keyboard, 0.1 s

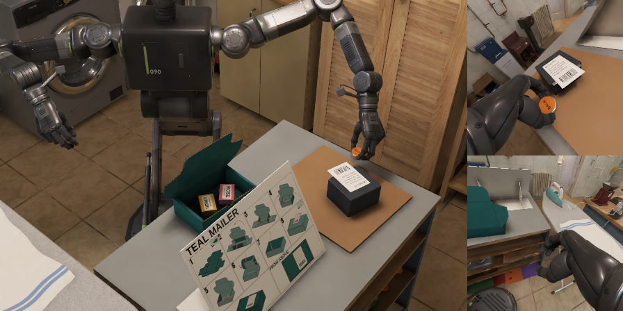R -496 1205 1460, 46 88 8, 17 0 -99, 30, tips 15 24 124, 23 70 126, 6 69 125, -10 40 66, -21 39 59. L 379 1326 1525, -24 97 -8, -32 0 95, 38, tips 15 -18 124, 24 -70 125, 6 -72 125, -10 -41 58, -21 -40 52. Base. Camera 2279, -1 66 75, 100 1 0

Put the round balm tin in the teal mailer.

R> x1 L> a20 r8 w4 e4 x15 ring 0 -1 -1
